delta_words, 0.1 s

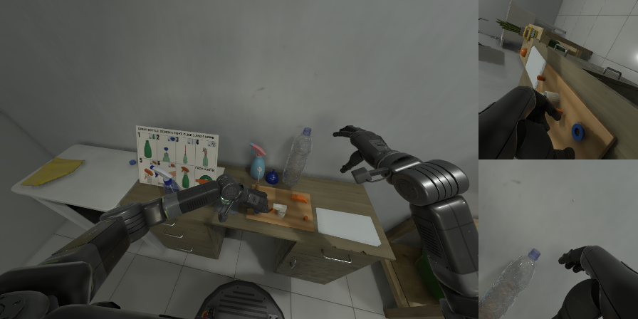R 321 337 379, -3 82 58, -4 -58 81, 96, tips 15 -12 123, 21 106 124, 4 106 125, -12 107 121, -28 104 102. L 81 635 351, 17 91 39, -92 0 40, 28, tips 15 -16 125, 15 -75 126, 6 -44 74, -10 -40 66, -22 -39 60. Base. Head 7 44. Camera 688, 0 70 71, 100 0 0

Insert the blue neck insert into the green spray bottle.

R right 0 tipaway 0t500500500i500500501m500500500r500500500l500500500 L right 1 down 15 near 1 tipaway 0 close 9t500492499i500507499m500500498r500500498l500500498 B500500500
